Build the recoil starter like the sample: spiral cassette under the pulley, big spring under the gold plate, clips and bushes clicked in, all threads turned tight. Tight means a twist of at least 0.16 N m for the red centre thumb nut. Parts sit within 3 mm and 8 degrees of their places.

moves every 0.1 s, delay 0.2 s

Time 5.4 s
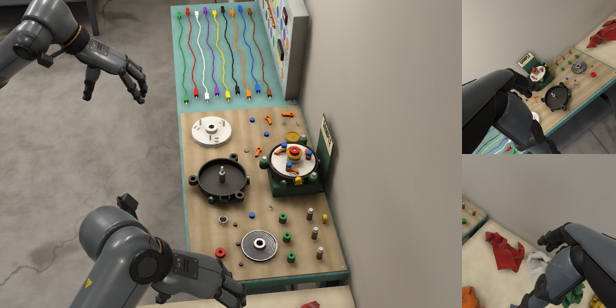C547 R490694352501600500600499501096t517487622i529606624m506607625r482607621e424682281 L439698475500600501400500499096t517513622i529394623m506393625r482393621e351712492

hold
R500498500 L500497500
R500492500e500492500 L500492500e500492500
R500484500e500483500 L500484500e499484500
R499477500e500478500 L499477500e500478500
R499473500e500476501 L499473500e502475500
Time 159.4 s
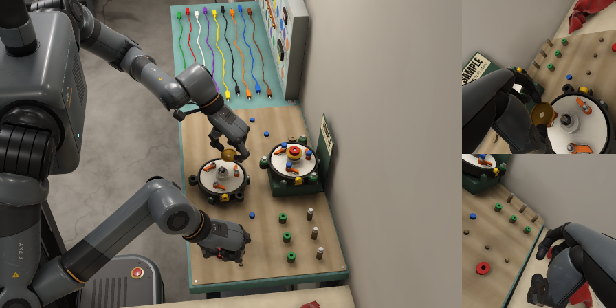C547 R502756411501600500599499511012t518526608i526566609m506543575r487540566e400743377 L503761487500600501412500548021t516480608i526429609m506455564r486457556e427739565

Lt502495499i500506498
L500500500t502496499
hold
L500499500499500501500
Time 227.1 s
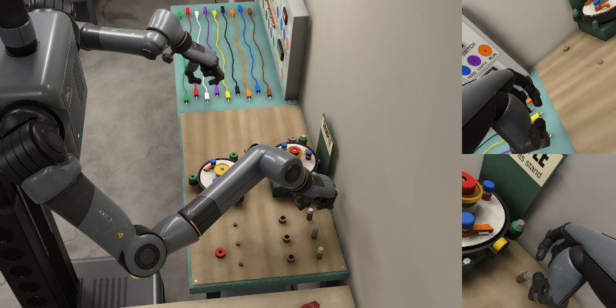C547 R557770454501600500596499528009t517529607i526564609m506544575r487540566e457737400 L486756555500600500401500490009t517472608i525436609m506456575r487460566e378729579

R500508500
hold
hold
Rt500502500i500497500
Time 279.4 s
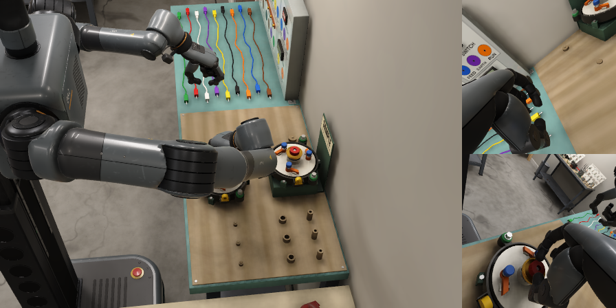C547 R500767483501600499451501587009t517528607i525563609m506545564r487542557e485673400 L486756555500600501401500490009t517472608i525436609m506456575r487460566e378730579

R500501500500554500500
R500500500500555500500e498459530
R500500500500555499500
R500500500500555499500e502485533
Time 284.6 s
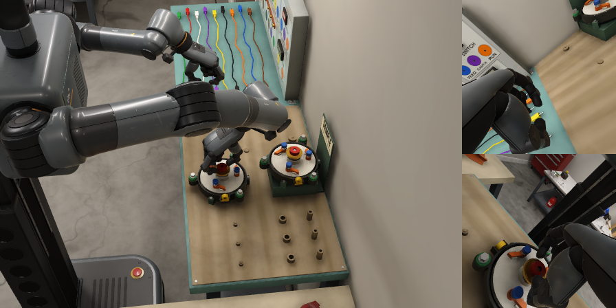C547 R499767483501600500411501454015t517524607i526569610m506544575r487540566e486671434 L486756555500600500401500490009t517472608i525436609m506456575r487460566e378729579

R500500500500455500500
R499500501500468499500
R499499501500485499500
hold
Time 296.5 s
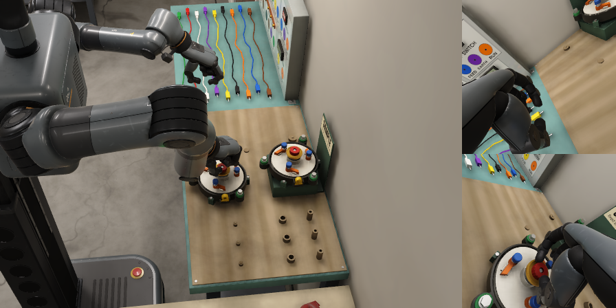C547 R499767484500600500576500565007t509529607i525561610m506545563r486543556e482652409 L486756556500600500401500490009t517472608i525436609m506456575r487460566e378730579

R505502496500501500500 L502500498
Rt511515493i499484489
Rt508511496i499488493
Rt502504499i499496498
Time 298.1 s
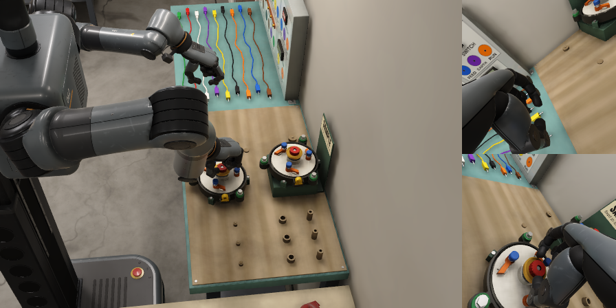C547 R500767483500600500577500564016t516524608i526569609m506543573r487541563e482652409 L486756555500600500401500490009t517472608i525436609m506456575r487460566e378730579

R501500499501472500500
R500500499500482500500
R500500500500493500500
hold
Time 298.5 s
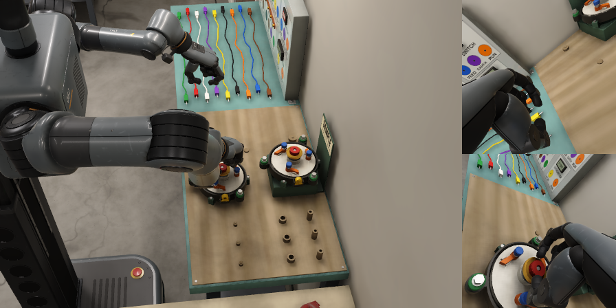C547 R500767483501600500549499587016t517524608i526569609m506544574r487540567e482657399 L486756555500600500401500490009t517472608i525436609m506456575r487460566e378729579

hold
hold
Rt500503500i500497500
Rt500505500i499495500
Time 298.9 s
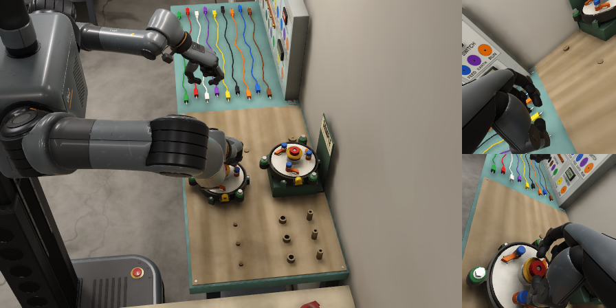C547 R500768483501600500543500590016t517524608i526569609m506544574r487540567e482658398 L486756555500600500401500490009t517472608i525436609m506456575r487460566e378729579

Ri499495500
Rt501500500i499495500
Rt500497500i499495500
Rt501501499i500497498
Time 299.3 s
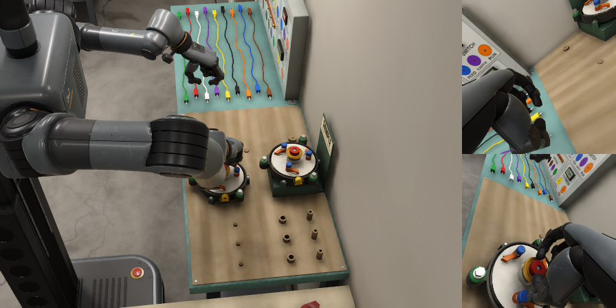C547 R500768483501600500543500590011t517527608i526565609m506544574r487540567e482658398 L486756555500600500401500490009t517472608i525436609m506456575r487460566e378729579

R500500500t501510497i499491495m500500498r500500498
Rt502515494i499488492m500500497r500500497
R500499499500501500500t501509497i499491495m500500497
R500500500500507500500t501507498i499492496m500500497r500500497
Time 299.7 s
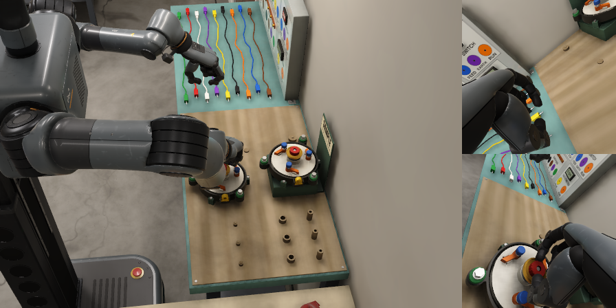C547 R500768483501600500543500590010t517526607i525562609m506544574r487540566e482658398 L486756555500600500401500490009t517472608i525436609m506456575r487460566e378729579

R500500500500513500500m500500497r500500497
R500500500500520500500t502507497i499491495m500500497
R501500499500524500500t503509496i499489494m500500497r500500497 L501500500
R502500499500523500500t505511495i499487492m500500497e502501507
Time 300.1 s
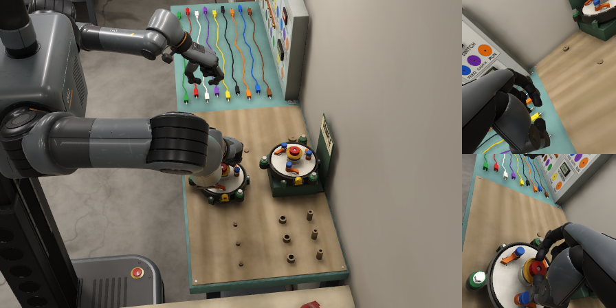C547 R500767483501600500551500586009t515527608i525563609m506544570r487540562e482657400 L486756555500600501401500490009t517472608i525436609m506456575r487460566e378729579

R502500498500520500500t504509497i499489494m500500497r500501497e502507501
R502501498500512500500t504511496i499488493m500500497
R501501499t504506497i500492496m500500497r500501498
Rt503508497i499491496m500501498r500501498
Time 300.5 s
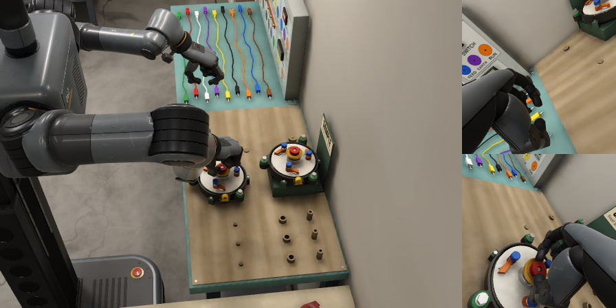C547 R500767483501600500576499565009t515528607i525562609m506544566r487540559e483657403 L486756555500600500401500490009t517472608i525436609m506456575r487460566e378729579

Rt503510496i499490495
R500501499500502500500t504513494i499487493r500501499
R500501499500515500500t504515493i499485492e503512499
R499501499500527500500t505516492i499484490r500501500
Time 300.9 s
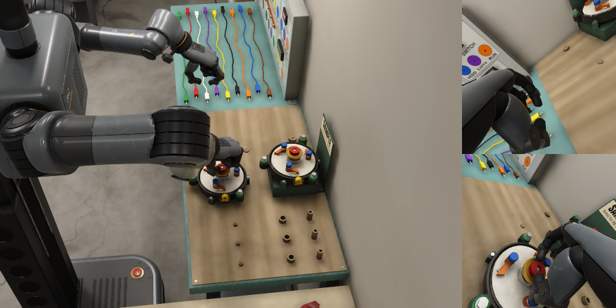C547 R500767483501600500578499562009t516528608i525562609m506545563r487542557e483657403 L486756555500600500401500490009t517472608i525436609m506456575r487460566e378729579

R499501498500521500500t505516492
Rt507516492 L500500500
R500502498500502500500
hold
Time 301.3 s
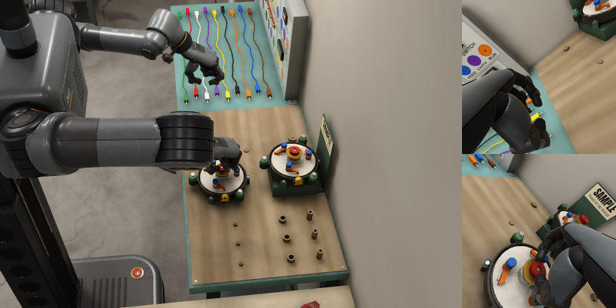C547 R500767483501600500592499540008t513529607i525562609m506545563r486543556e484661404 L486756555500600500401500490009t517472608i525436609m506456575r487460566e378729579

Rt507512494i499487493
Rt503504498i500495498
Rt500499500i500501500
Rt500498500
Rt499497500i500502500
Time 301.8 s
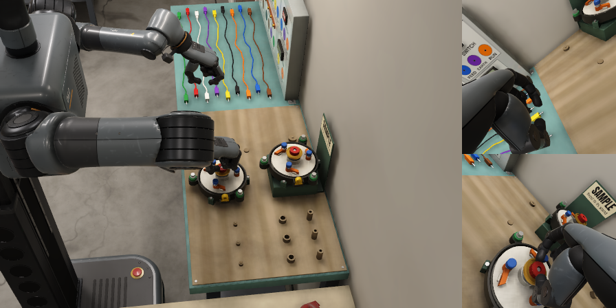C547 R500767483501600500592499539008t512529607i525562609m506545563r486543556e484661404 L486756555500600500401500490009t517472608i525436609m506456575r487460566e378729579

Rt499497500i500503500
Rt500497500i500504500
hold
R500498500t502499500i500503500m500499504r500499503
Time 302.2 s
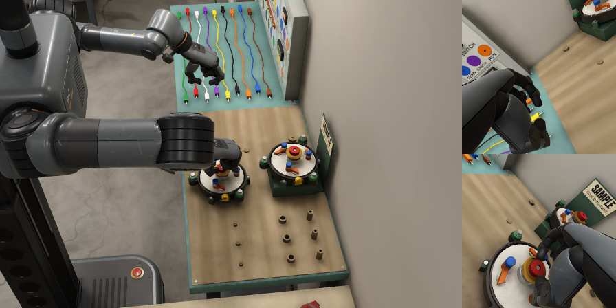C547 R500768482501600500592499538013t512526607i526565609m506545563r486543556e484661404 L486756555500600500401500490009t517472608i525436609m506456575r487460566e378729579

R500493500t503500500m500499507r500499505
R500488501t504500500i500501500m500498507r500499505
R500490501m500500506r500499505e499506486
Rm500501505r500499505e500525475
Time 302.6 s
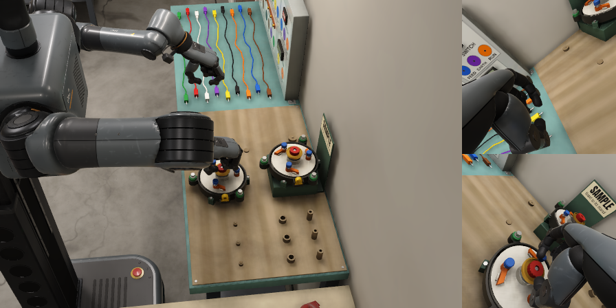C547 R500766482501600500592499538015t514524607i526569609m506543568r487542560e484660404 L486756555500600500401500490009t517472608i525436609m506456575r487460566e378729579

R500500499t501500500r500499504e499536473
Rr500499503e497538475
R500500500m500500501e495540477
Re493541480
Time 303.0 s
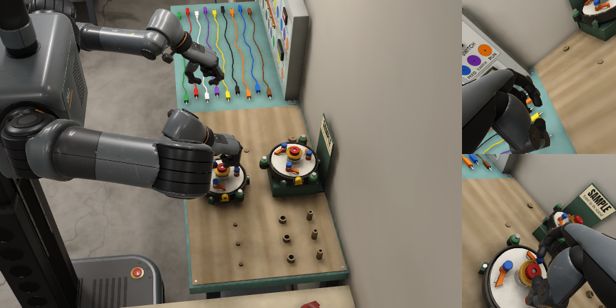C547 R500764483501600500592499538016t517524607i526569609m506544574r487541566e484668396 L486756555500600500401500490009t517472608i525436609m506456575r487460566e378729579

Re490542480
Re488542483
Re487540487
Re485541490
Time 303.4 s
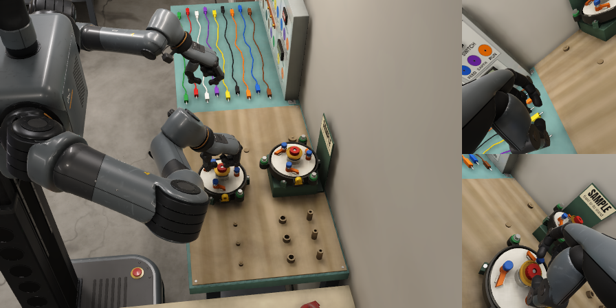C547 R500764483501600500592499538016t517524607i526569609m506544575r487540567e481686387 L486756555500600500401500490009t517472608i525436609m506456575r487460566e378730579

Re483542492
Re481542495
Re479542497
Re477542501
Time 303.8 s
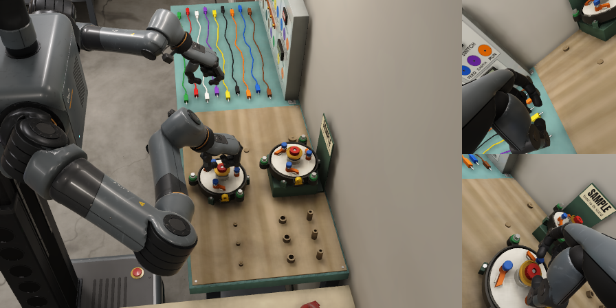C547 R500764483501600500592499538016t517524607i526569609m506544575r487540567e474703382 L486756555500600500401500490009t517472608i525436609m506456575r487460566e378729579

Re474541504
R500499501e473540507
R500499501500500500500e471539510
R500500500e469538513
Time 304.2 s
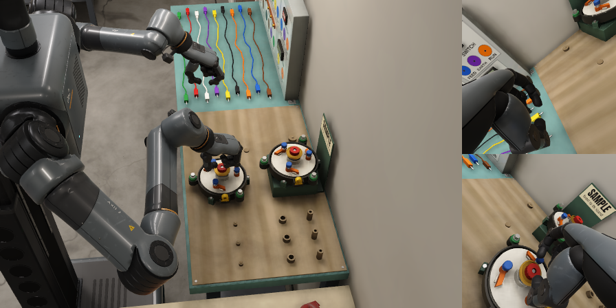C547 R500764483501600500592499538016t517524607i526569609m506544575r487540567e464721383 L486756555500600500401500490009t517472608i525436609m506456575r487460566e378729579

Re467536517
Re466534520
Re465531524
Re464528527
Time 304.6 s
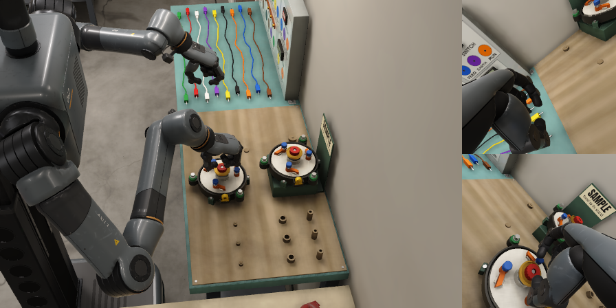C547 R500764483500600500592500538016t517524607i526569609m506544575r487540567e451737388 L486756555500600500401500490009t517472608i525436609m506456575r487460566e378729579

Re464524529
Re464521532
R500500499500500500500t500498500i500502500e465517533
R500494491e475510519
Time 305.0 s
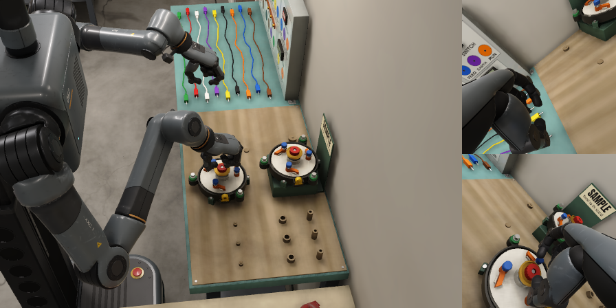C547 R500764483501600500592499538016t517524607i526569609m506544575r487540567e436749400 L486756555500600500401500490009t517472608i525436609m506456575r487460566e378729579

R500487480i500502500e488503500
R500483466
R500483455
R499483449
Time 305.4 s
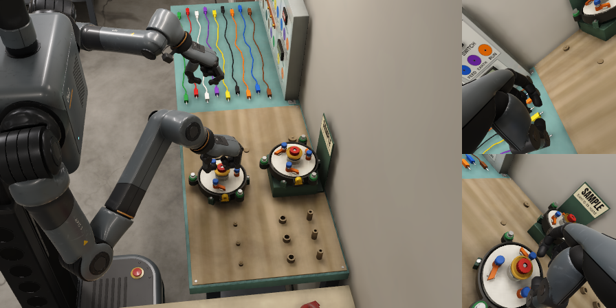C547 R500760477501600500592499538019t517522607i526571609m506544575r487540567e425754408 L486756555500600500401500490009t517472608i525436609m506456575r487460566e378729579

R499484449
R499485448
R500487448500500500500
R500490448
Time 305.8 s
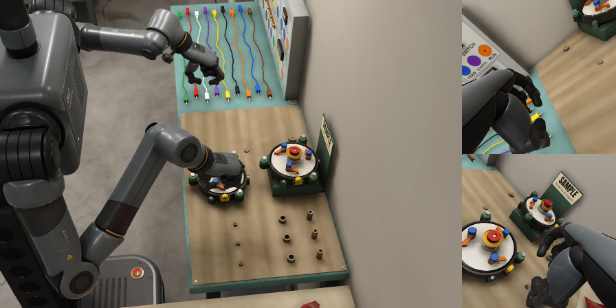C547 R500753455501600500592499538019t517522607i526571609m506544575r487540567e420753397 L486756555500600500401500490009t517472608i525436609m506456575r487460566e378729579

R500492451e481500496
R500497461e483505512
R499502474e487504512
R499503487e493501505
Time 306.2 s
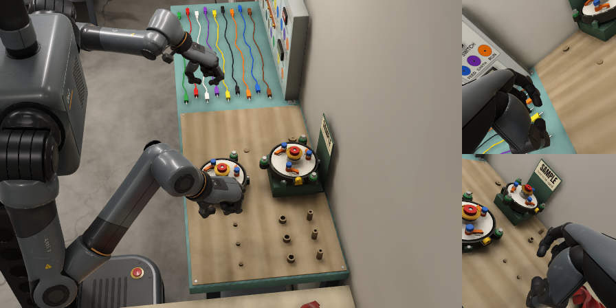C547 R500749433501600501592499539019t517522607i526571609m506544575r487540567e412751391 L486756555500600500401500490009t517472608i525436609m506456575r487460566e378729579

hold
hold
hold
R500500500
